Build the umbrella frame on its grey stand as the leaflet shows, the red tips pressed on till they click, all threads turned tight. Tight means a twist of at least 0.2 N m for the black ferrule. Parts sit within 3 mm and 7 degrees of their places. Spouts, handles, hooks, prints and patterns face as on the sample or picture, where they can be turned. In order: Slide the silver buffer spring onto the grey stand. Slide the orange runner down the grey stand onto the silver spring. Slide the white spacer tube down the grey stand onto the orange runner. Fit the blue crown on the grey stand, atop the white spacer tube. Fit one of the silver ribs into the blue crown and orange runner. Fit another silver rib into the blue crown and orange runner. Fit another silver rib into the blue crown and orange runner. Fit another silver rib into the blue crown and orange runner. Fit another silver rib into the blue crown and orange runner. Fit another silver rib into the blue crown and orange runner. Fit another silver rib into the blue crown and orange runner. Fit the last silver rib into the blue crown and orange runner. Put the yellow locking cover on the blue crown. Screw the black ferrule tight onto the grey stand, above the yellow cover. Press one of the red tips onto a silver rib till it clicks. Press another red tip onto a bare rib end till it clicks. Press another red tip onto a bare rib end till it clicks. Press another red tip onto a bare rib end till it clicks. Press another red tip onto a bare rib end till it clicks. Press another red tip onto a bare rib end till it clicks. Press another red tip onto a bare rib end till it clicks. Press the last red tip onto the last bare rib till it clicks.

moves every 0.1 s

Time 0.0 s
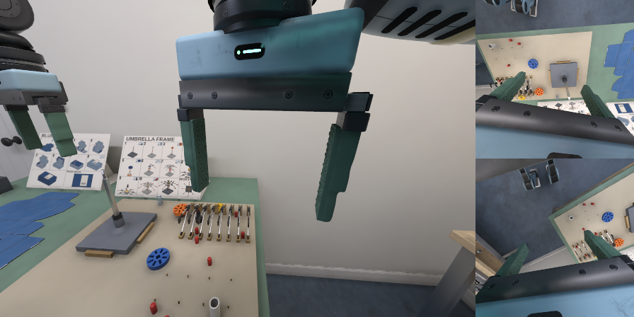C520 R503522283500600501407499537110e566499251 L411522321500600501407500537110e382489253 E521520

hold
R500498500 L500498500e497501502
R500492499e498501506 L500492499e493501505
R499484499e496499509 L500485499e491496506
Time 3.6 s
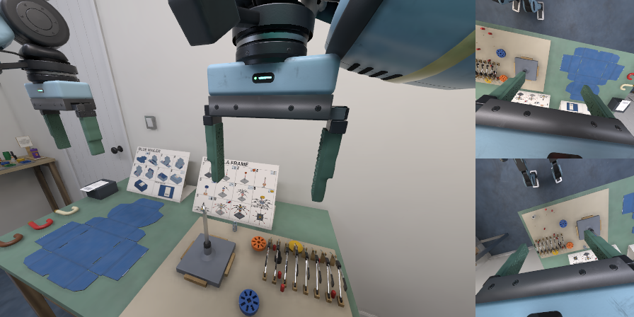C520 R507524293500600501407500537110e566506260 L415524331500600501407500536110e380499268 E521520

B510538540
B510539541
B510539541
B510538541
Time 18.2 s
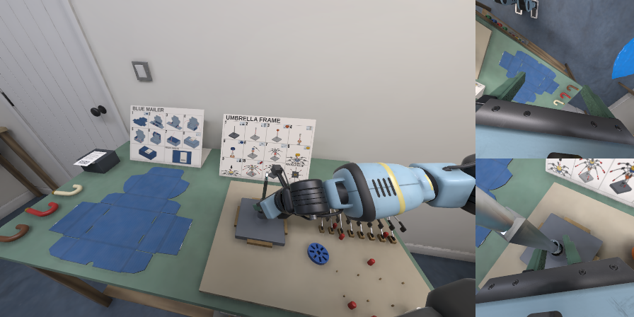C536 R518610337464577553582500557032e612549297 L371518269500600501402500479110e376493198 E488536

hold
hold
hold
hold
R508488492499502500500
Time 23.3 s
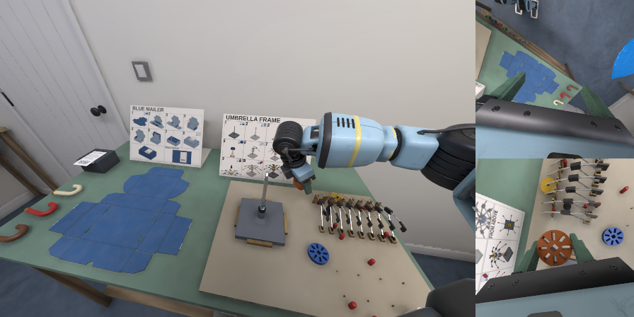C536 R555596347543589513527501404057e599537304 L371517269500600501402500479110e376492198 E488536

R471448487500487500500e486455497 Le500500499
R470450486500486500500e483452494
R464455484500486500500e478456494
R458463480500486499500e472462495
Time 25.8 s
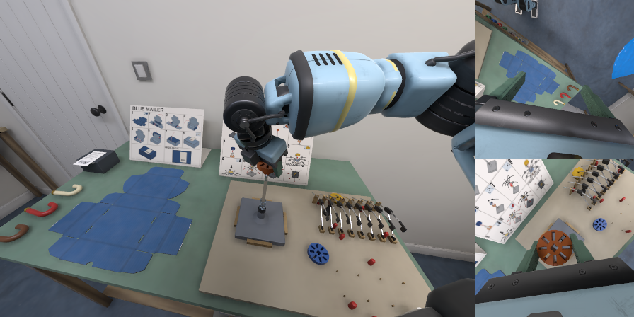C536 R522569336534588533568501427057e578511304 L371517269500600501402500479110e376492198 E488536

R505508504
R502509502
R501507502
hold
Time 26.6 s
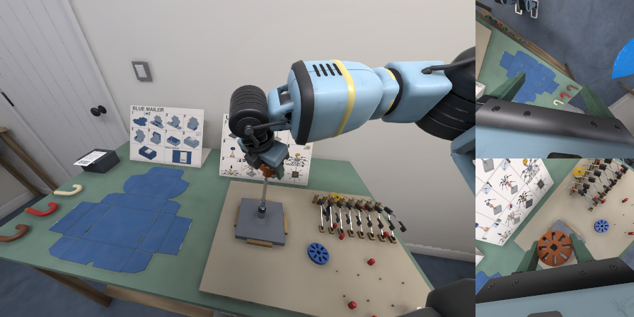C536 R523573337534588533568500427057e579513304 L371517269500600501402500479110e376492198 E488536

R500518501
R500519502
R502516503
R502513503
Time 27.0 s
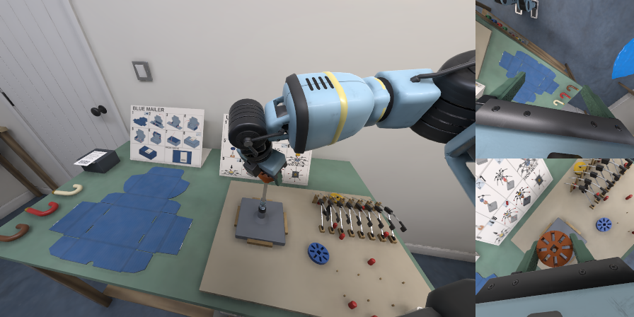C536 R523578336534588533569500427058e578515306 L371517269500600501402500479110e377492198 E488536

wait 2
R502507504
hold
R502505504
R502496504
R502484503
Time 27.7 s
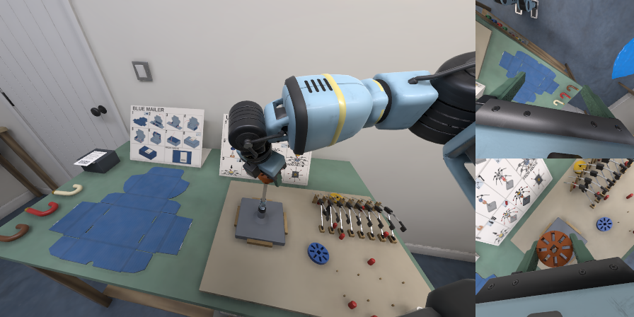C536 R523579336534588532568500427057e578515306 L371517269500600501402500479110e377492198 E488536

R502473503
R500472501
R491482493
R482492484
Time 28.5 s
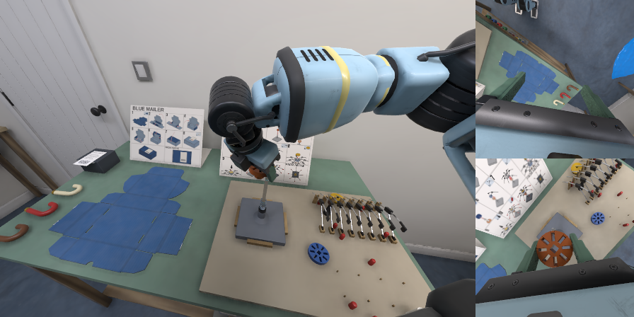C536 R516568330534588533568501427057e572509304 L371517269500600501402500479110e377492198 E488536

R500500500
hold
hold
hold
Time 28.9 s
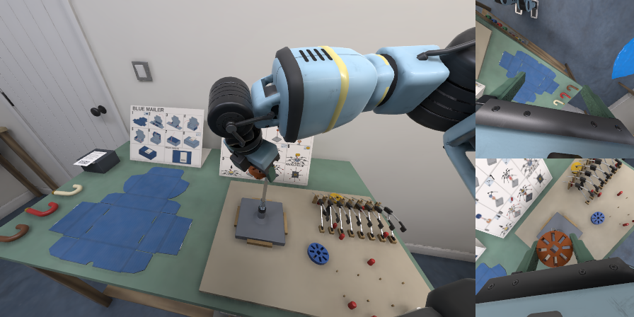C536 R515568330534588533568501427057e572509303 L371518269500600501402500479110e376492198 E488536

hold
R507501506501501499500
R513501512502503497500
R516501515502504497500
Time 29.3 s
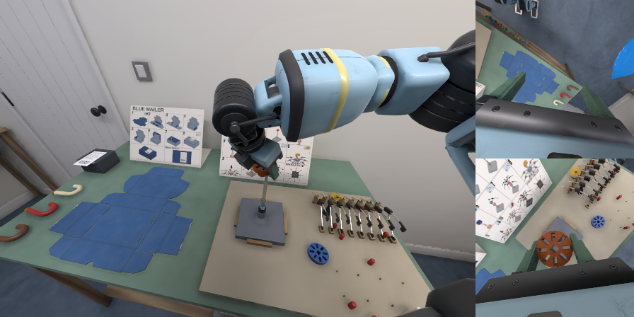C536 R519568333537587533566500425057e573509303 L371517269500600501402500479110e376492198 E488536

R515501513502504497500
R509504508
R503507503501501499500
R500508501
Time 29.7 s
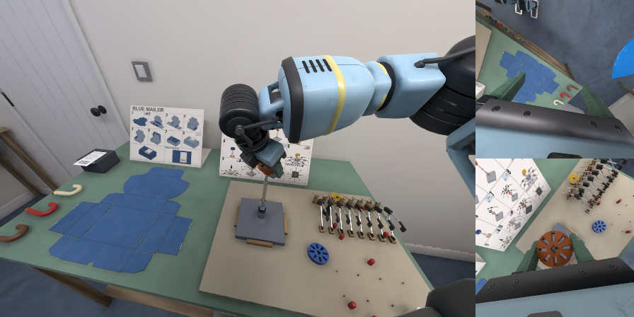C536 R523571336541585533564500423057e575511304 L371517269500600501402500479110e376492198 E488536

R500506500
R500504500
hold
hold
hold
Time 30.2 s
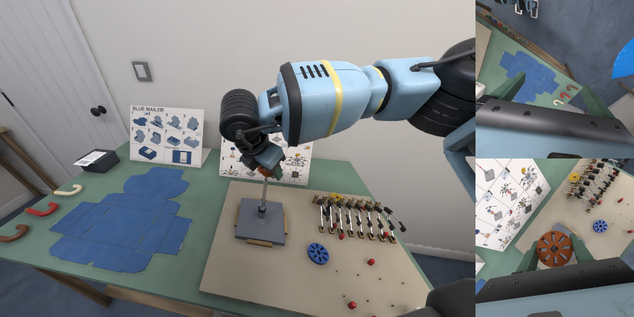C536 R522572336541585534564500423057e574512304 L371517269500600501402500479110e376492198 E488536

R500508500
R500515500
R500516500
R500511500
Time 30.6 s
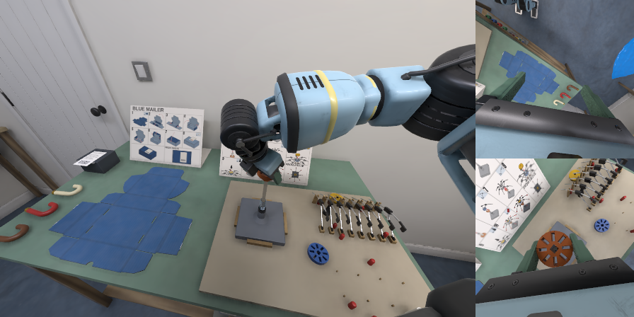C536 R522577336541585534564500423057e574514305 L371517269500600501402500479110e376492198 E488536

R500509500
R499510500
hold
hold
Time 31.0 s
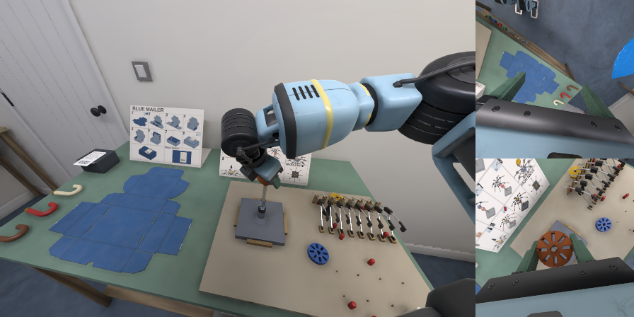C536 R523580336541585533564500423057e574516306 L371517269500600501402500479110e376492198 E488536

hold
R499512500
R499525500e496509504
R499532501
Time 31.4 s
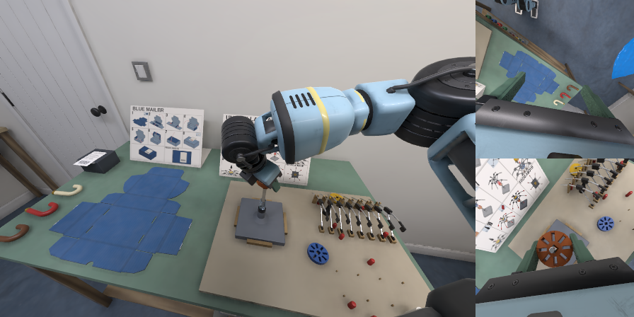C536 R522586336541585534564500423057e573517307 L371517269500600501402500479110e376492198 E488536

R499532501
R500528501
R500523501
R500517501
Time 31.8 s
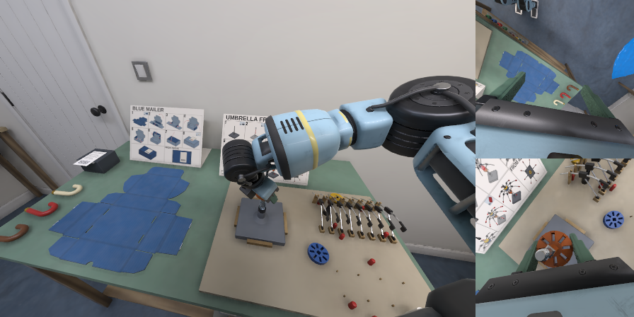C536 R522598336541585534564500423057e571524309 L371517269500600501402500479110e376492198 E488536

R499511501
R499505501
hold
hold
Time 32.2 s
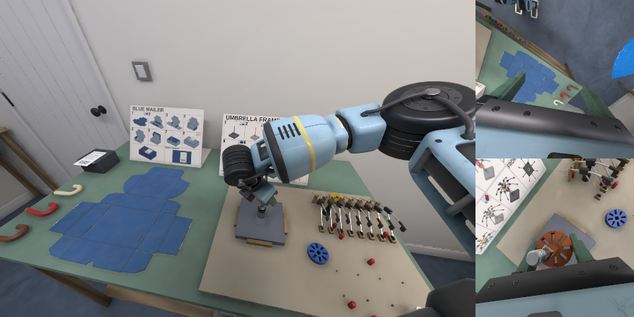C536 R522600336541585534564500423057e571525310 L371517269500600501402500479110e376492198 E488536

R500503501500500500513
R500501501
hold
hold
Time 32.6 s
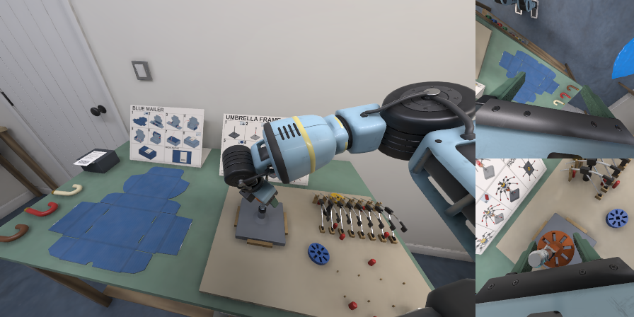C536 R522600336541585534564500423070e571525310 L371517269500600501402500479110e376492197 E488536

hold
hold
hold
hold
R494485495
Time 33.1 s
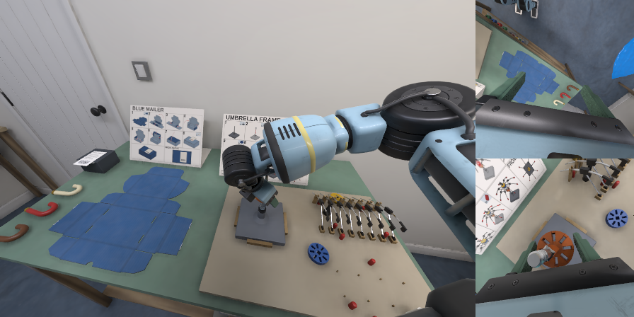C536 R522600336541585534564500423070e571525310 L371517269500600501402500479110e376492198 E488536

R488468490
R490452492e498472491
R498443495499500500500e504469488
R508441493498500501500e516469485
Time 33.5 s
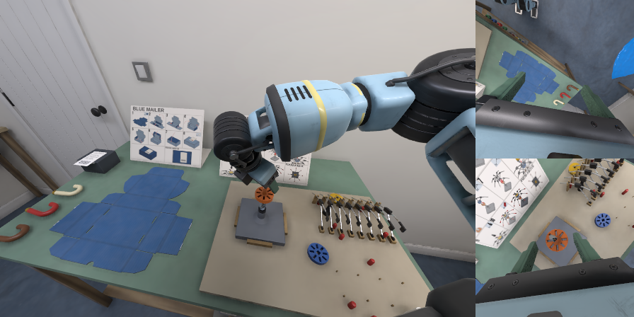C536 R520578333540585533564500423070e571515306 L371518269500600501402500479110e376492198 E488536

R519448487496499503500e528476484
R533465478495498505500
R546484470493498506500
R552496466491498507500
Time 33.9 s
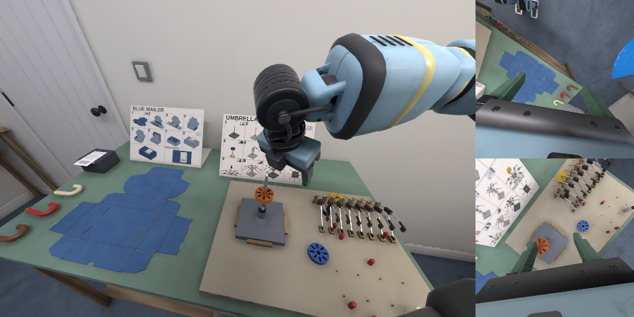C536 R535564322532591527566499425070e590508299 L371518269500600501402500479110e376493198 E488536

R553500465491498508500
R552502465491498507500
R552502464491498507500
R552503464490498508500
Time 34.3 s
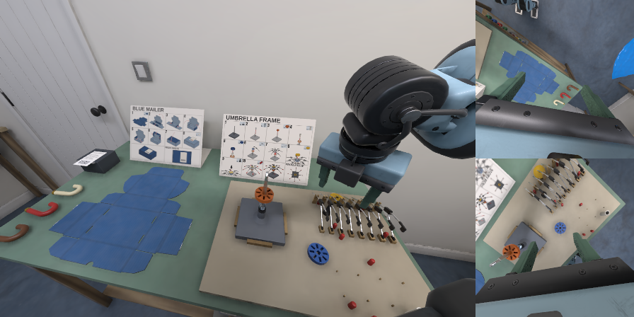C536 R558565306520597516569497428070e619518284 L371518269500600501402500479110e376492198 E488536

R552505465490498508466
R551513465490498508500
R547523467491498508500
R541535471491497509500
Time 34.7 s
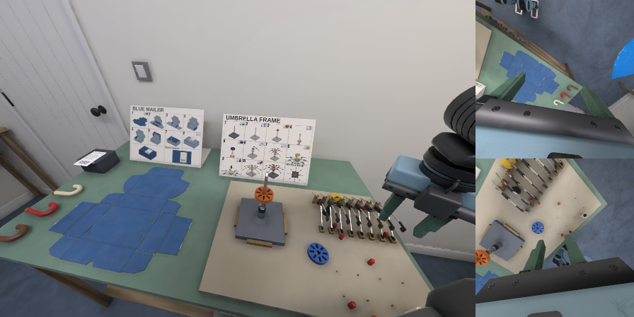C536 R579572291506600503572497431036e639538261 L371518269500600501402500479110e376493198 E488536

R536544474491497509500
R531549477491498508500
R528551479492498508500
R526552480492498509500e501517442
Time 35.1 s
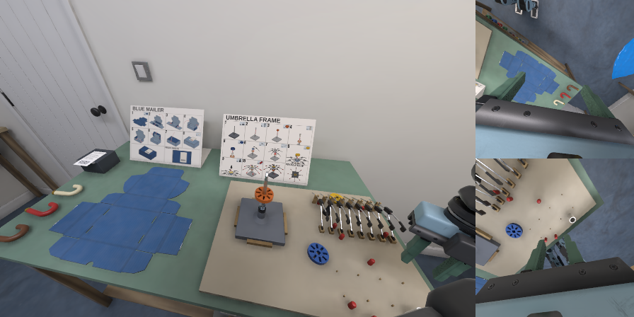C536 R591591282495599491575498434036e645556233 L371518269500600501402500479110e376493198 E488536

R526551481493498508500e498505449
R523545484494498507500e497501462
R518538487495498505500e497502475
R509527491497499503500e498503486
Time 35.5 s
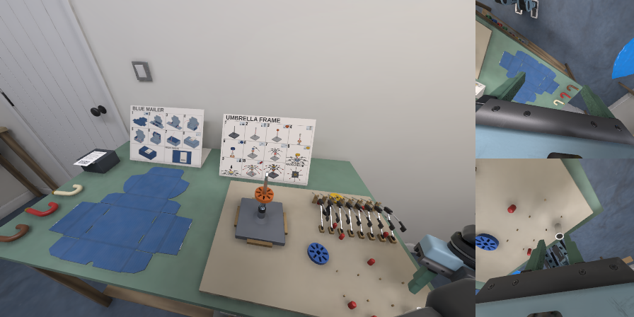C536 R602613274484597480577500436036e644558216 L371517269500600501402500479110e376492198 E488536

R502517495
R499508499
R499502500
hold
hold
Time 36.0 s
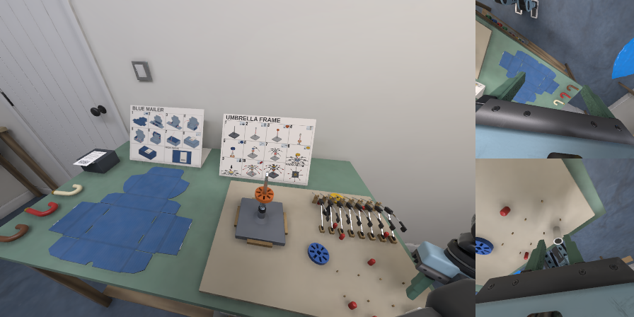C536 R602616273483597480577500436036e644558215 L371517269500600501402500479110e376492198 E488536

R499509495
R498518491
R498516492
R498510496
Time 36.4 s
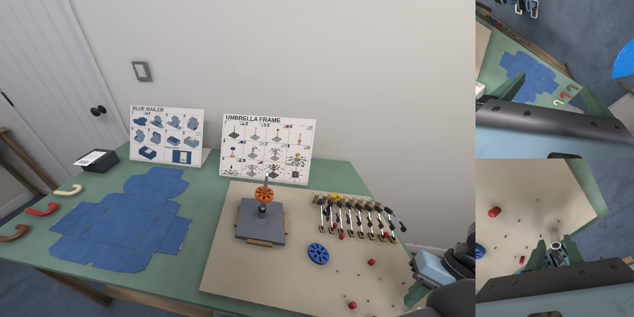C536 R601621270483597480577500436036e644558213 L371517269500600501402500479110e376492198 E488536

R499507498e499503498
R499505499
hold
hold
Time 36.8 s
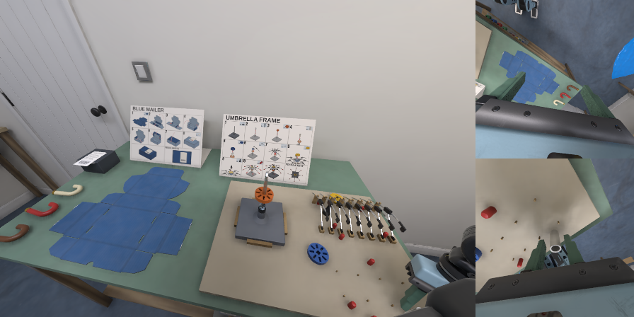C536 R601624270483597480577500436036e643559213 L371518269500600501402500479110e376493198 E488536

R500500501500500500478
hold
hold
hold
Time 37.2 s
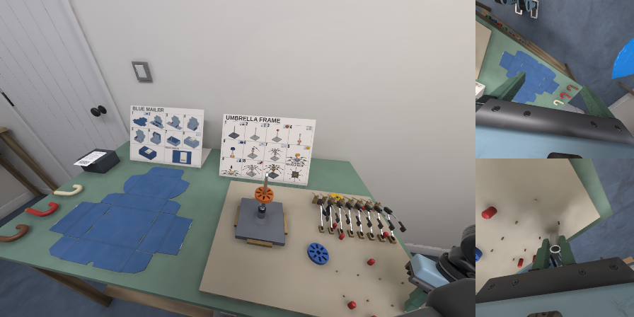C536 R601624270483597480577500436019e644559213 L371518269500600501402500479110e376493198 E488536

hold
hold
R497486502500499500495
R492472506501498500500
R478468516501496500500e504497531
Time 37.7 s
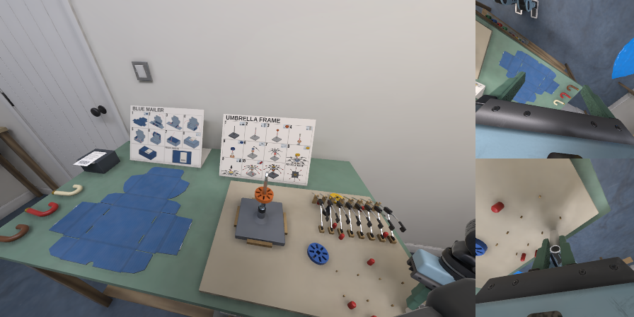C536 R599618271484597481578501437019e644558214 L371518269500600501402500479110e376492198 E488536

R465470526500494499500e506493557
R460472530499493499500
R459472531500492500500
R459472530500492501500
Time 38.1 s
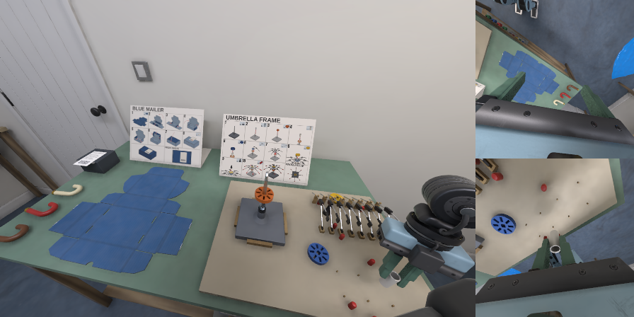C536 R583605284487597479584500446019e645552242 L371517269500600501402500479110e376492197 E488536

R459472530500493501500
R459473530500493500500
R459472530500492500500
R459472530500492500500e469472550
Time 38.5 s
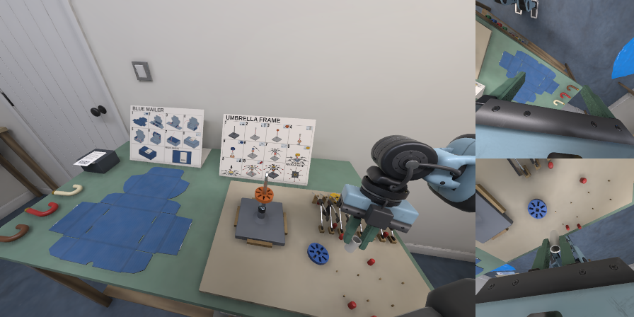C536 R565592297489597477590500456019e636540269 L371518269499600501402500479110e376492198 E488536

R459472530501493500500e465471546
R459472530501493500500e462473541
R459473530500492501500
R459473531500492501500
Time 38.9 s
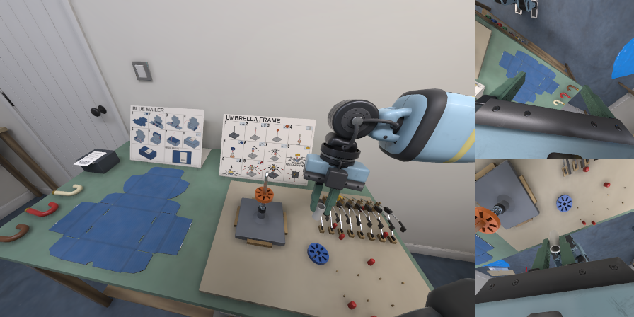C536 R546580311492597477594500467019e619529288 L371518269500600501402500479110e376492198 E488536

R459472531500493500500
R460472530500493500500
R461473529500493500500
R466477525500494501500
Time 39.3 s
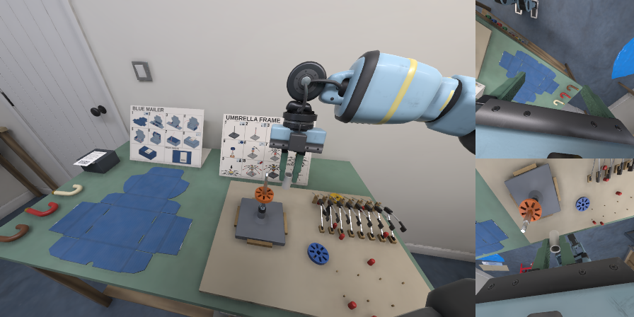C536 R529568325495597475597499478019e598521301 L371517269499600501402500479110e376492198 E488536

R473482520500495501500
R482490513500496500500
R490497507
R496500503
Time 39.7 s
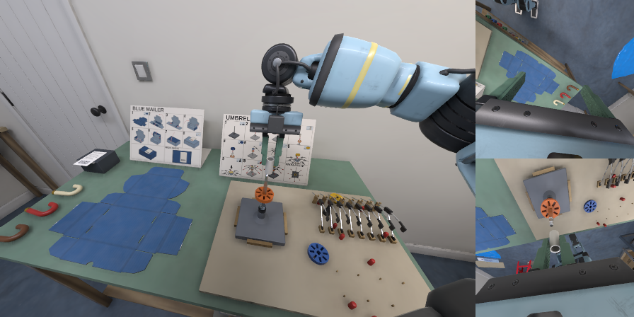C536 R520562331496597474599500483019e587519305 L371518269500600501402500479110e376492198 E488536

hold
hold
hold
hold
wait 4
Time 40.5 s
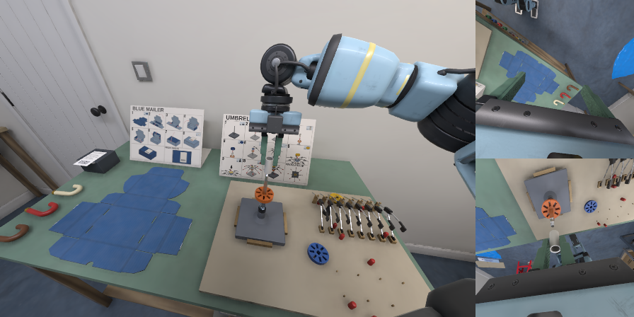C536 R520563331496597475599500483019e586519305 L371517269500600501402500479110e376492198 E488536

R501506506
R502512511e498504502
R501517508e499505502
R500519503e501507502
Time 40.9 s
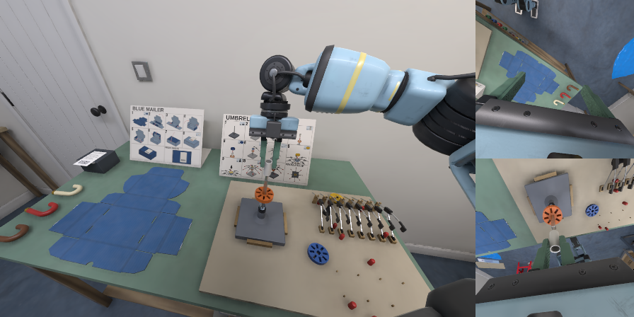C536 R520568334496597475599500483019e586521305 L371517269500600501402500479110e376492197 E488536

R500518500e502508502
R500515500e502505501
R500512500e503504500
R500510500
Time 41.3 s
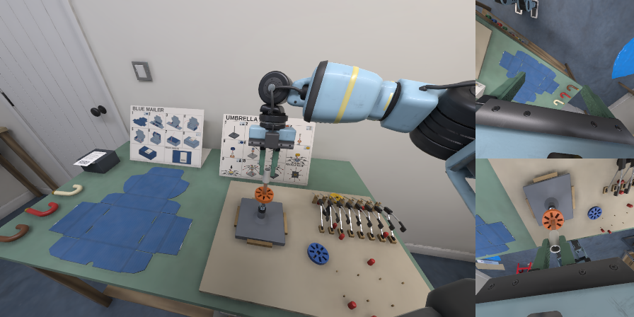C536 R520574334496597475599500483019e587523306 L371517269500600501402500479110e376492198 E488536

R500506500
hold
hold
R500512500
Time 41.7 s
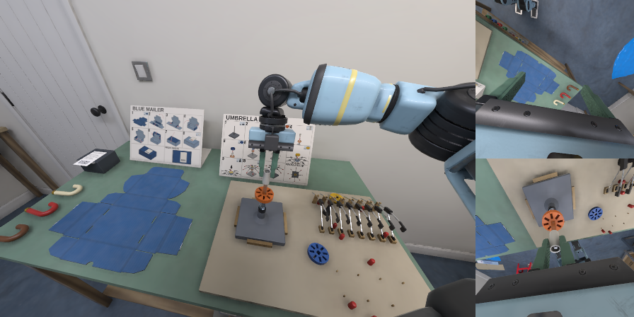C536 R520576334496597475599500483019e587524306 L371517269500600501402500479110e376492198 E488536

R500523500
R500525501
R500520501
R499515500
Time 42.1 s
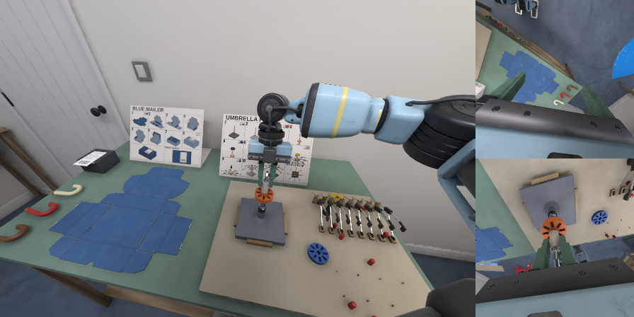C536 R520586334496597475599500483019e587529307 L371517269500600501402500479110e376492198 E488536

R499510500
R500505501
hold
hold
hold
